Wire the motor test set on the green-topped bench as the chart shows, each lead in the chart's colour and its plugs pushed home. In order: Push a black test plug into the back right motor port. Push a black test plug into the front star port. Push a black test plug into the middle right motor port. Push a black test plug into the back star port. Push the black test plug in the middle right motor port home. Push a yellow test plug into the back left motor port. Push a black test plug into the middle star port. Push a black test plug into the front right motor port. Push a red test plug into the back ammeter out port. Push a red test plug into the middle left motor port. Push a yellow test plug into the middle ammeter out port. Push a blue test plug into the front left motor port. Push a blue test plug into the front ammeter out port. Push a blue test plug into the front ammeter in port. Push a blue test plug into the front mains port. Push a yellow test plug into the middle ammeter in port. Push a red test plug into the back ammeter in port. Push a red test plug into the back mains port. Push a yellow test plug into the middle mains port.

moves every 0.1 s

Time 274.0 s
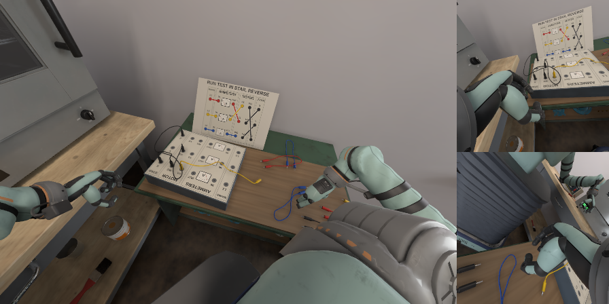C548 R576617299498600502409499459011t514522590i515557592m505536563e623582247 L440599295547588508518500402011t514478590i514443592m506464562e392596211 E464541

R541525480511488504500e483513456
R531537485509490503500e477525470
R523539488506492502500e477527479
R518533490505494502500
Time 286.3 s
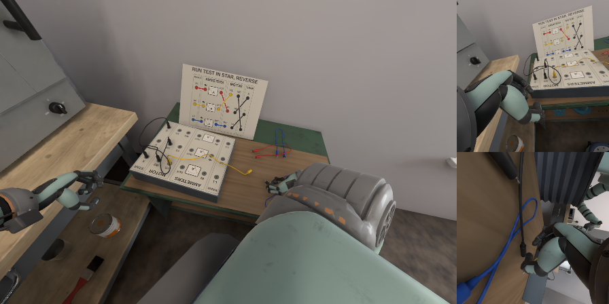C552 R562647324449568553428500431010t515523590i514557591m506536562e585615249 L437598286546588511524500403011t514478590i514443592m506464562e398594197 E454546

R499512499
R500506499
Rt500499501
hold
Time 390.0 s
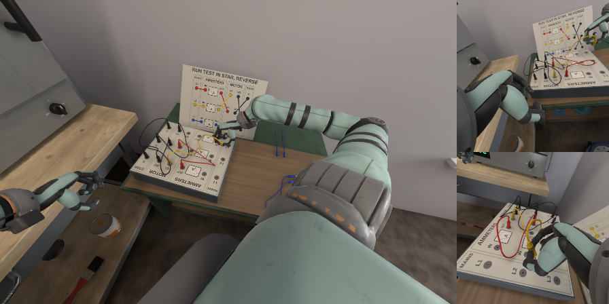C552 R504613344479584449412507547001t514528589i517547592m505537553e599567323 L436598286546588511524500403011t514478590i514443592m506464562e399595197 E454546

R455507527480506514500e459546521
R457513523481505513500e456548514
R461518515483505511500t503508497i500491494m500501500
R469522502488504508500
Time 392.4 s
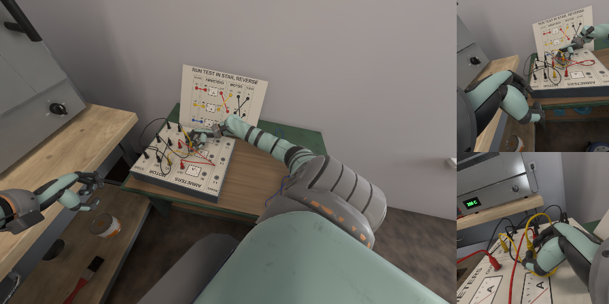C552 R476627350451546426415495553002t516528590i516547591m505538553e573600324 L437598286546588511524500403011t514478590i514443592m506464562e399595197 E454546

hold
R500499499500500501500
R500500499500500503500
R500501499
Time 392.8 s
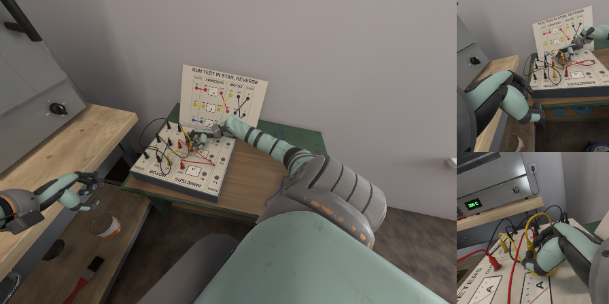C552 R476627350450544426416493553002t516528590i516547591m505538553e573601323 L437598286546588511524500403011t514478590i514443592m506464562e399595197 E454546

R500503499
R500504499t500508497
R500503499
hold
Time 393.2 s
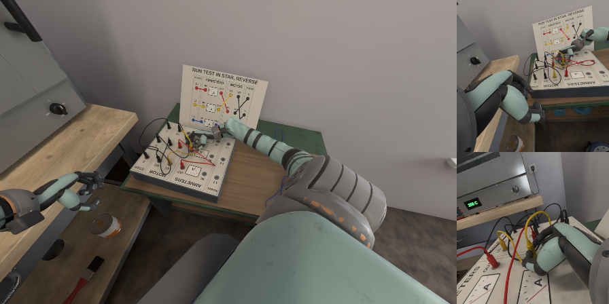C552 R476629350450544426416493553002t516528590i516547591m505538553e572602322 L437598286546588511524500403011t514478590i514443592m506464562e399595197 E454546

hold
hold
hold
R501501498t500510496i502489493
R501503498t501516492i504484489
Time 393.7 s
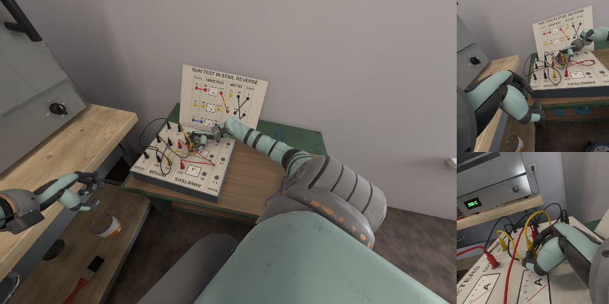C552 R476629350450544426416493553002t516528590i516547591m505538553e572603322 L437598286546588511524500403011t514478590i514443592m506464562e399595197 E454546

R501504498t501517492i503484488
R500504498t501518491i503483487
R500503499
R501504499
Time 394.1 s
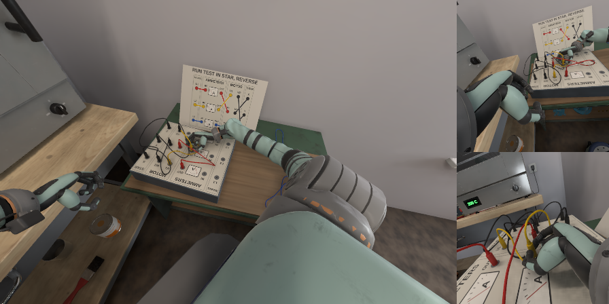C552 R476631350449544426416493553001t516529589i516547591m505538553e571603322 L437598286546588511524500403011t514478590i514443592m506464562e399595197 E454546

Rt501518490i503483488
hold
hold
R500501499t501516491i503483489
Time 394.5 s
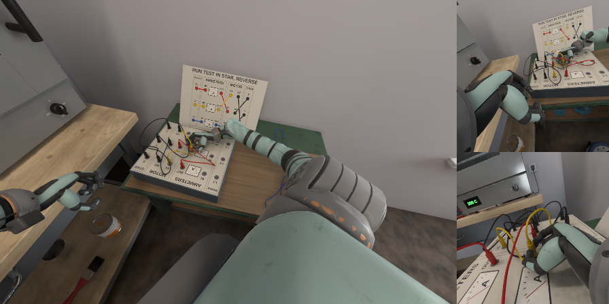C552 R476631350450545426416493553001t516529589i516547591m505538553e571603322 L436598286546588511524500403011t514478590i514443592m506464562e399595197 E454546

R500500499t500511495i502490494m500499503
R501499498t499502500i500500499m500500505
R501498498t498496501i499506500m500499508
R501495498i499506500
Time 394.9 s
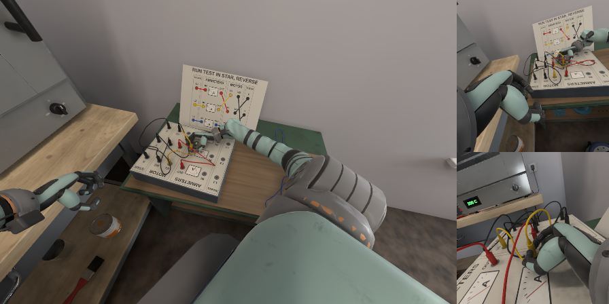C552 R476631350450545426416493553002t516529590i515549591m505537556e571603322 L437598286546588511524500403011t514478590i514443592m506464562e399595197 E454546

R501491499t498496501i499505500
R501488499m500500502
R501487499t500499500i500500501
R501489499i500499500m500500501
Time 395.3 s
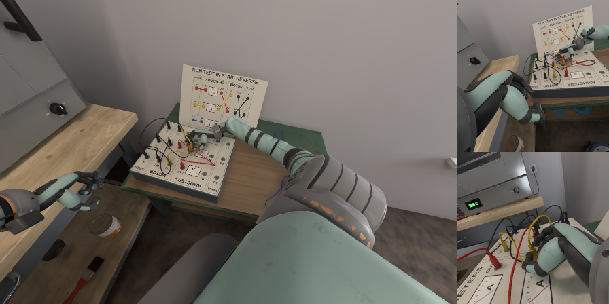C552 R476627349450545426416493553008t514525591i515555592m505537562e573601323 L437598286546588511524500403011t514478590i514443592m506464562e399595197 E454546

R501492499
hold
hold
hold
R499499500t500505500i500495500
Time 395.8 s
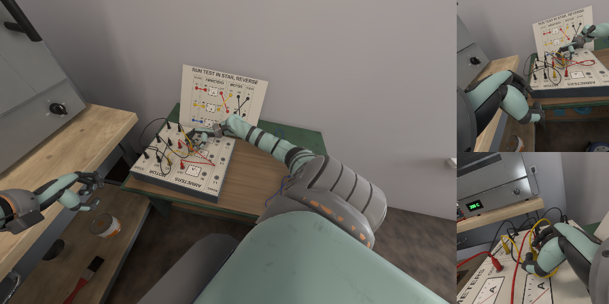C552 R476625349450544426416493553008t514525590i515554592m505537562e574601323 L437598286546588511524500403011t514478590i514443592m506464562e399595197 E454546

R498500500
Ri500495500
Ri500497500
hold
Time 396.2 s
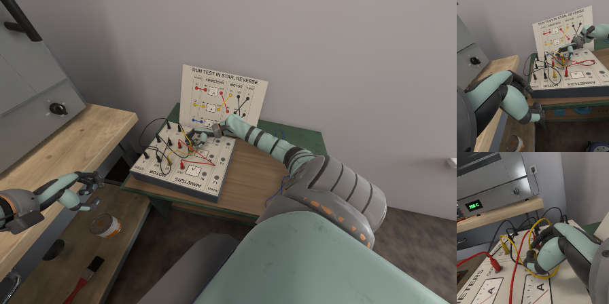C552 R476625350450544426416493553001t514529590i515549592m505537562e573601323 L437598286546588511524500403011t514478590i514443592m506464562e399595196 E454546

R500500499t500502500i500499500
R500501499t501502499i501495498
R500502499t501507496i502491495m500500498
R500503498t500506497m500500497
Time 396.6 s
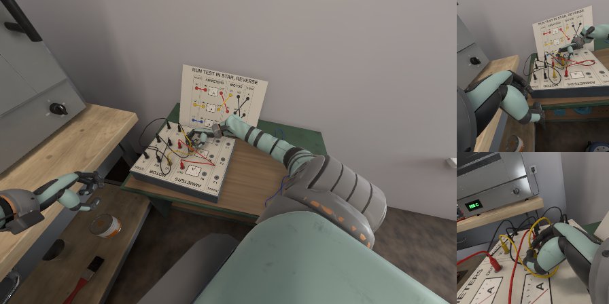C552 R476626350450544426416493553000t516530590i516547591m505537562e573601323 L437598286546588511524500403011t514478590i514443592m506464562e399595197 E454546

R500504498i501493497
R500505498m500500497
R500507498t499506497
R500508498t499506498m500500497
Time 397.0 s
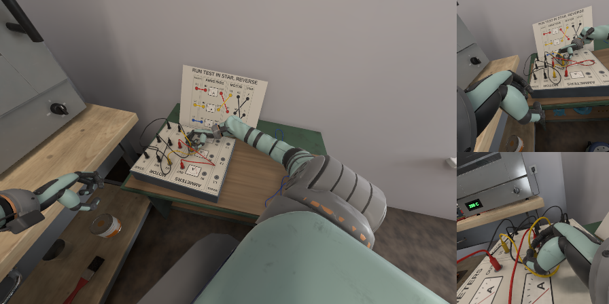C552 R475627350449544426416493553000t516531589i516545590m505537558e572602323 L436598286546588512524500403011t514478590i514443592m506464562e399595197 E454546

R500506498t499505498i501495498
R500506498t499504499m500500497
Ri500496499
Rm500500498
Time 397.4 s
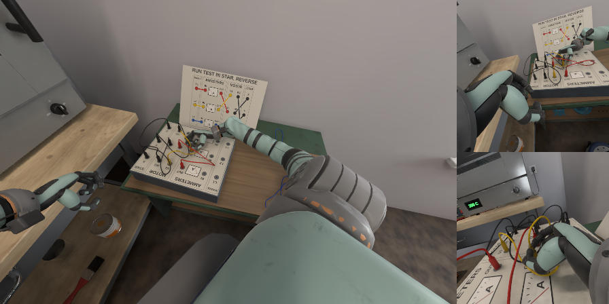C552 R475628350449544426416492553000t516531589i516545590m505537554e571603323 L436598286546588512524500403011t514478590i514443592m506464562e399595197 E454546

R501506498m500501498
R501506498
hold
R500499500500500500500
hold
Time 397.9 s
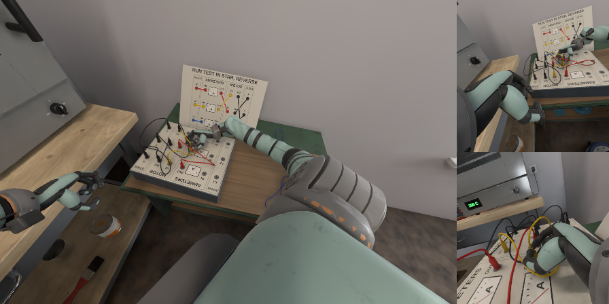C552 R475627350449545426416492553000t516530590i516545591m505538553e572602323 L436598286546588511524500403011t514478590i514443592m506464562e399595197 E454546

R500500500t499505498i501495498
hold
hold
R500498499
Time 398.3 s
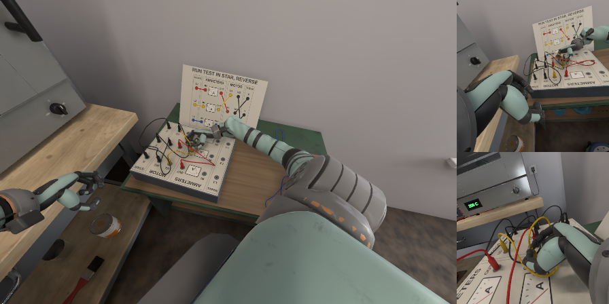C552 R475627350449544426416492553000t516530590i516545591m505538553e572602323 L437598286546588511524500403011t514478590i514443592m506464562e399595197 E454546

hold
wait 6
Rt500506497
R500502498t499504498i500498498m500500501
R501506496t499498501i499505500m500499505
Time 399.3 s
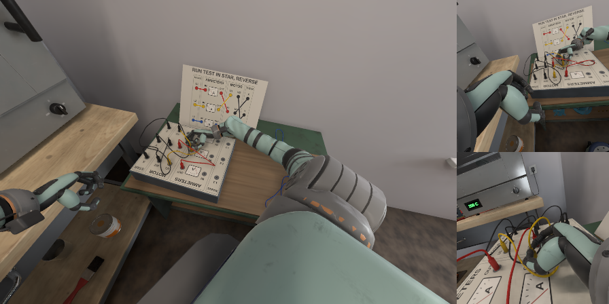C552 R475627350449544426416492553000t516530590i516545591m505538553e572602323 L437598286546588511524500403011t514478590i514443592m506464562e399595197 E454546

R501506496500500499500t498493501i498510501m500499509
Rt498491502i498511502
Ri498512504
R500502500t500497500i499508502m500500502
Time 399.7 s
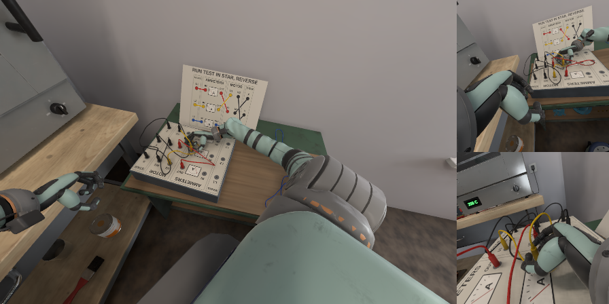C552 R475629349450545426416493553011t514523591i514556592m505537561e572603322 L436598286546588511524500403011t514478590i514443592m506464562e399595197 E454546

Ri500502500
Ri500499500
hold
hold
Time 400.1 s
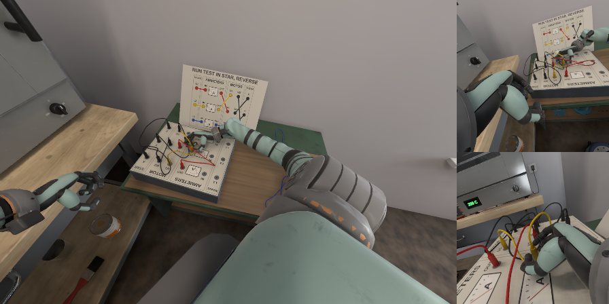C552 R476629349449545426416493553012t515522591i514557592m505536562e572603322 L437598286546588511524500403011t514478590i514443592m506464562e399595197 E454546

hold
R500498500
R505493505
R512486512
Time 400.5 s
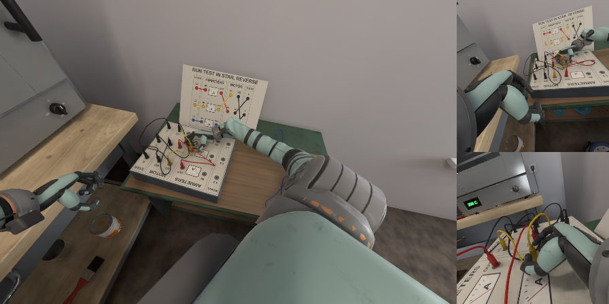C552 R476628350449545426416493553012t515522591i514557592m505536562e572602322 L437598286546588511524500403011t514478590i514443592m506464562e399595196 E454546

R523480516502502499500
R533476518505504497500
R540476514507505495500
R543479507509506494500
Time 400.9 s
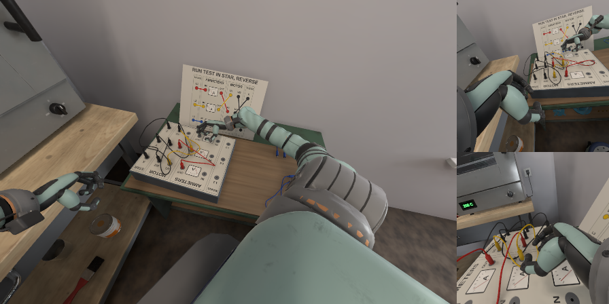C552 R490620358448552432418493558012t515522591i514557592m505536562e583594323 L437598286546588511524500403011t514478590i514443592m506464562e399595196 E454546

R540484502510506493500
R535488499509505493500
R528491498506504495500
R520494498504503496500
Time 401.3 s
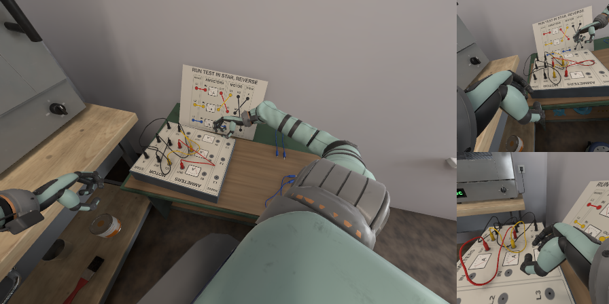C552 R506615359448565445423493564012t515522591i514557592m505536562e597584317 L436598286546588511524500403011t514478590i514443592m506464562e399595197 E454546

R511496498503502498500
R504497499
hold
hold
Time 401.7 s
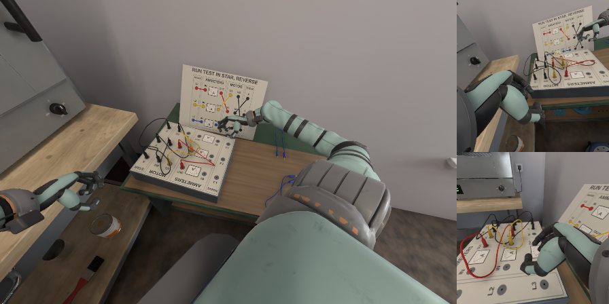C552 R509614359448568447424492565012t515522591i514557592m505536562e600582315 L436598286546588511524500403011t514478590i514443592m506464562e399595197 E454546

hold
R500499498 L500499499
R500500498e498497501 L500500499e504499498
Re497495501 Le508497495
Re495496499 Le510494493
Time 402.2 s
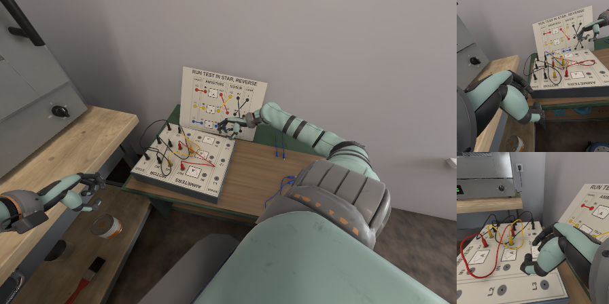C552 R508617360448567447424492565012t515522591i514557592m505536562e599583316 L436601287546588511524500403011t514478590i514443592m506464562e400596196 E454546

R501500499500500499500e494496498 Le511493493
Re493495498 Le513492492
R500499499e493494497 Le513491492
Re493493497 Le513490492
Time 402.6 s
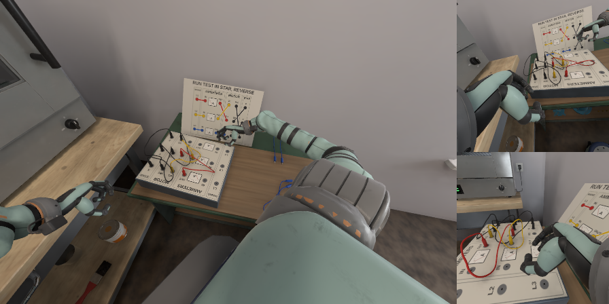C550 R504625363449567447424493564012t515522591i514557592m505536562e593588318 L433609289546588511525500403011t514478590i514443592m506464562e402600196 E454546

Re493493497 L500500498e512490493
Re494493497 L500499498e511490494
R500499498e494494497 Le509491496
Re495495498 Le507492497
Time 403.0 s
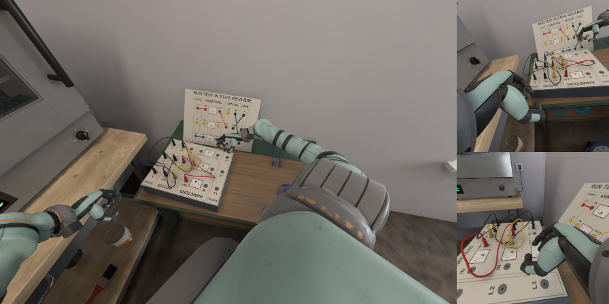C549 R501634366449567447424493564012t515522591i514557592m505536562e587594319 L429618292546588512525500403011t514478590i514443592m506464562e404605196 E454546

R500497499e496496499 L500498499e505494498
Re498497499 Le503497499
hold
hold
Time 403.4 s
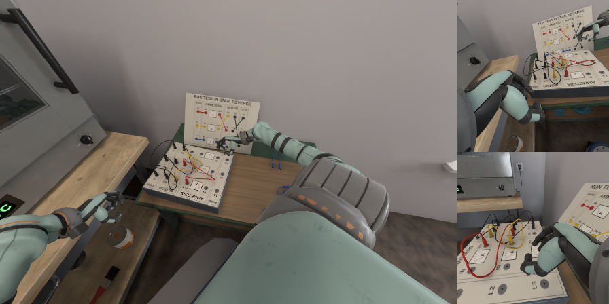C549 R500637367449568447424493564012t515522591i514557592m505536562e585597320 L428621293546588512525500403011t514478590i514443592m506464562e404607196 E454546

R509497495504502497500
R520497490509504492500
R529497486512507488500
R535496484514508485500
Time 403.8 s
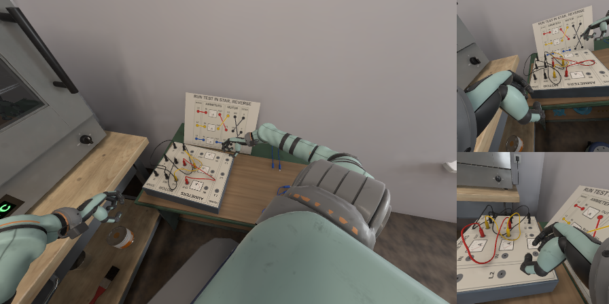C549 R508638364454579459427494569012t515522591i514557592m505536562e595590315 L428621293546588512525500403011t514478590i514443592m506464562e404607196 E454546

R538496482516508483500 L500498498
R539497481516509481500e530455483
R538498480515508481500e524474474
R537498481515508481500e519499462
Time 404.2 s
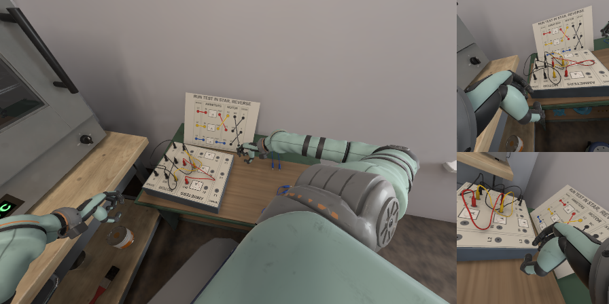C549 R524637358472594481434495575012t515522591i514557592m505536562e609573306 L428621293546588512525500403011t514478590i514443592m506464562e404607196 E454546

R539498482515509479500
R541498483514510478500
R541499483513510478500
R540500483513510477500
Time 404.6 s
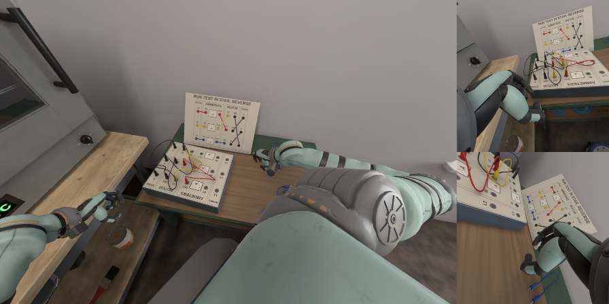C549 R544637350505600507445497584012t515522591i514557592m505536562e614577287 L428621293546588512525500403011t514478590i514443592m506464562e404607196 E454546

R540500483512509476500
R540501483511509476500
R541505483510509476500
R540512483509509476500
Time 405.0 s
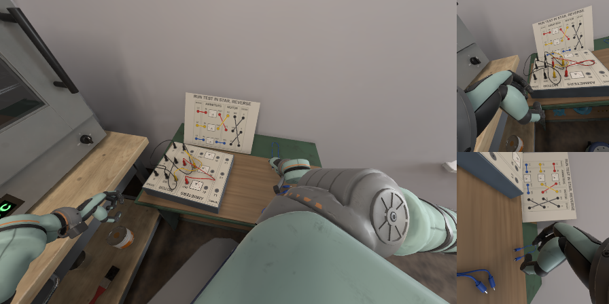C549 R563638344540589522456498590012t515522591i514557592m505536562e614582271 L428621293546588512525500403011t514478590i514443592m506464562e404607196 E454546

R534527486507508480500e490519475
R527540488505506484500e488521483
R521540490503504488500e488520488
R516533492502503491500e488518492
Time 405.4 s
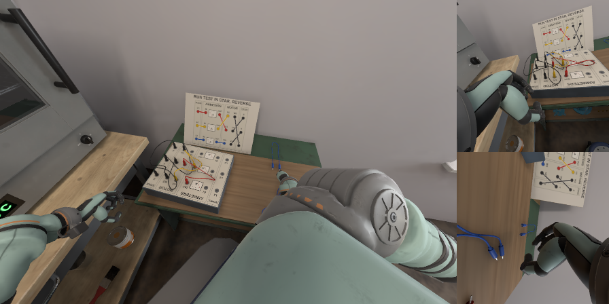C549 R576651339561575524464499593012t515522591i514557592m505536562e610590262 L428621293546588512525500403011t514478590i514443592m506464562e404607196 E454546

R512525494502503493500e491514496
R509518495501502495500
R505509497501501497500
hold
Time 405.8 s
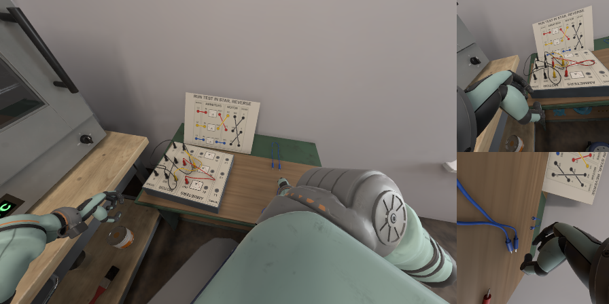C549 R581661337569568524467500594012t515522591i514557592m505536562e607594261 L428621293546588512525500403011t514478590i514443592m506464562e404607196 E454546

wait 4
R500499500
hold
R500498500
hold
hold
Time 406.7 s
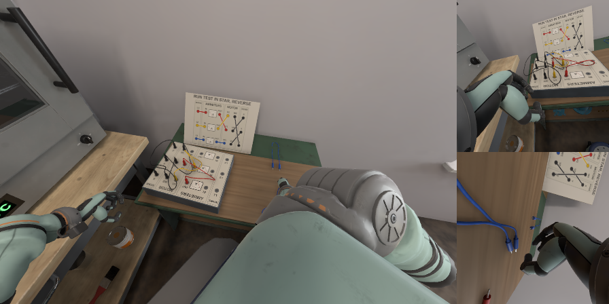C549 R581661337569568524467500594012t515522591i514557592m505536562e607595261 L428621293546588512525500403011t514478590i514443592m506464562e404607196 E454546

R502508500499498501500
R504518501499497502500
R504522501500497502500
R503521501500497501500
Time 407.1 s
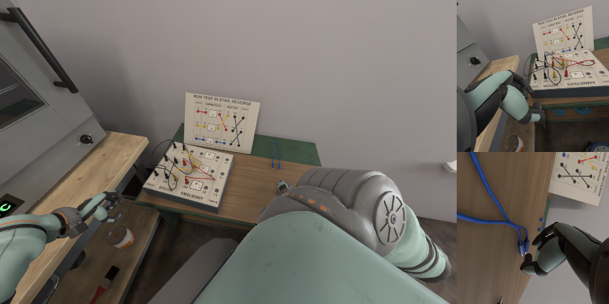C549 R582669338567570526463500593012t515522591i514557592m505536562e607595262 L428621293546588512525500403011t514478590i514443592m506464562e404607196 E454546

R501517500
R500512500
R500506499
R500501499i500499499e502498504
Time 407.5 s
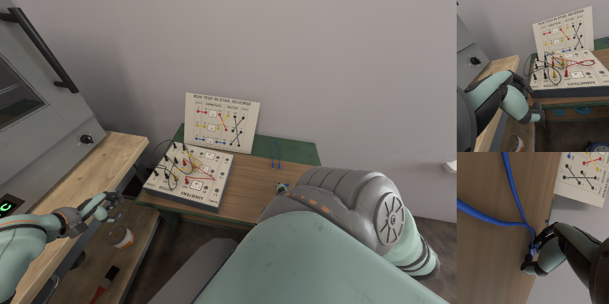C549 R583674339566570527462500593012t514522590i514557592m505536562e605598264 L428621294546588512525500403011t514478590i514443592m506464562e404607197 E454546

R500501499499500501500e502498504
hold
hold
Rt501501500
Rt501505500i501495500
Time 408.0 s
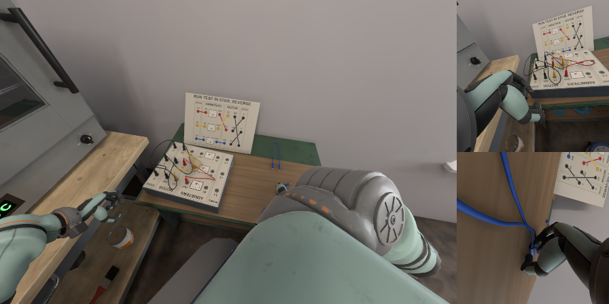C549 R583674339566570527462500593012t514522590i514557591m505536562e606597265 L428621293546588512525500403011t514478590i514443592m506464562e404607197 E454546

hold
hold
Ri501495500
Ri501494500
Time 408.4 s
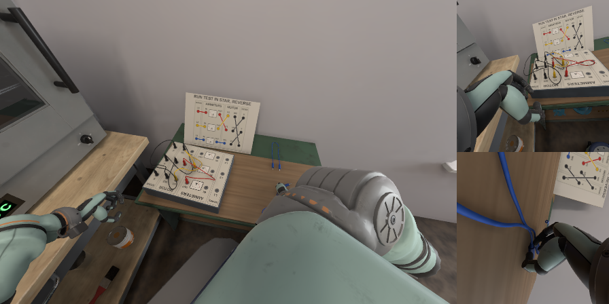C549 R582674339566570527462500593007t514526590i514556592m505536562e606597265 L428621293546588512525500403011t514478590i514443592m506464562e404607196 E454546

hold
Rt500502500i501494499
Ri501493499
Rt500502500
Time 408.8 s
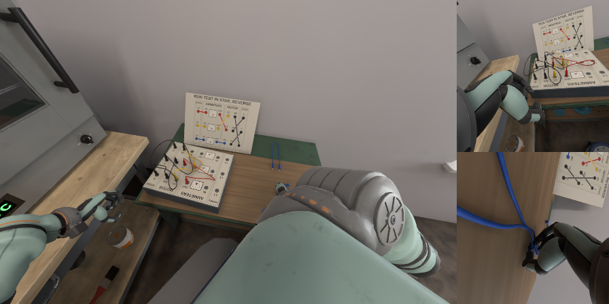C549 R582674339566570527462499593005t514528590i514554593m505536562e606597265 L428621293546588512525500403011t514478590i514443592m506464562e404607196 E454546

Rt500497500
Ri501493499
hold
Ri501492498
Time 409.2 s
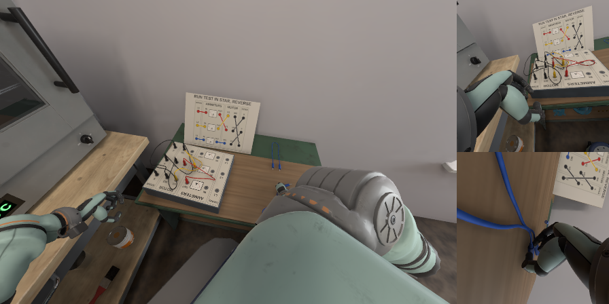C549 R582673339566570527462499593007t514525590i514553594m505536562e606597265 L428621293546588512525500403011t514478590i514443592m506464562e404607196 E454546

Ri501492498
R503502497
Ri501492498
hold
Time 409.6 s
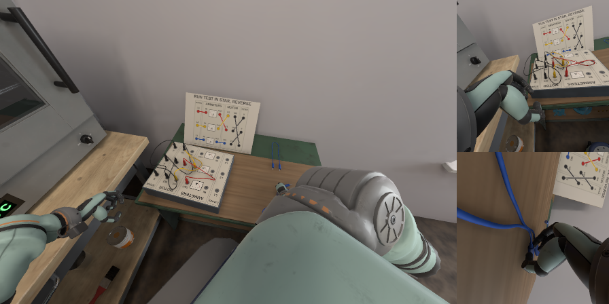C549 R582673339566570527462499593006t514525590i515551593m505536562e606597265 L428621293546588512525500403011t514478590i514443592m506464562e404607196 E454546

Ri501493498
Ri501493498
hold
Ri501493498
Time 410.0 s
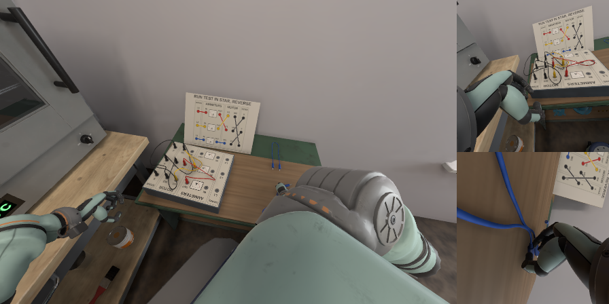C549 R582674339566570527462499593006t514525590i515550593m505536562e606597265 L428621293546588512525500403011t514478590i514443592m506464562e404607196 E454546

hold
hold
Ri501493498
Ri501493499
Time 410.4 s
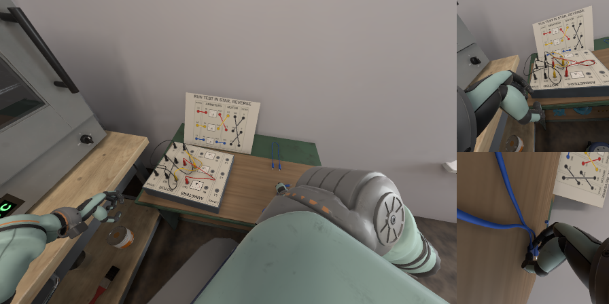C549 R582673339566570527462500593005t514525590i515549593m505536562e606597265 L428621293546588512525500403011t514478590i514443592m506464562e404607196 E454546

hold
Ri501493498
Ri501493498
hold
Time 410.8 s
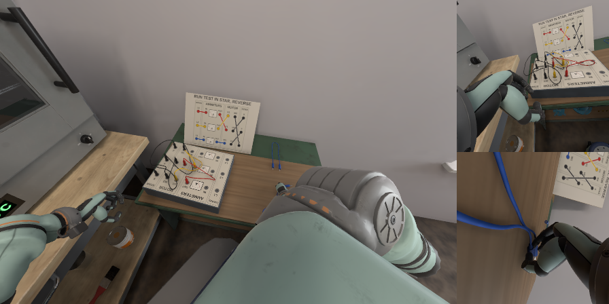C549 R582673339566570527462500593005t514525590i515548593m505536562e606597265 L428621293546588512525500403011t514478590i514443592m506464562e404607196 E454546

hold
hold
Ri501493497
hold
